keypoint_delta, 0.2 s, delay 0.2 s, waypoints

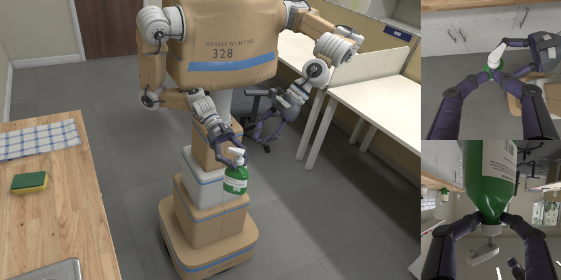R 130 618 665, 48 31 -82, 86 0 51, 19, tips 0 -17 145, 0 18 146. L 178 525 679, -55 80 -24, -39 0 92, 3, tips 0 10 146, 0 -10 146. Camera 776, 4 62 78, 100 -7 0

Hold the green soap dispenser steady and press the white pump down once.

R501500501510499506486499491t500521490i500467483 L461514489500500493496500501t500499500i500500500
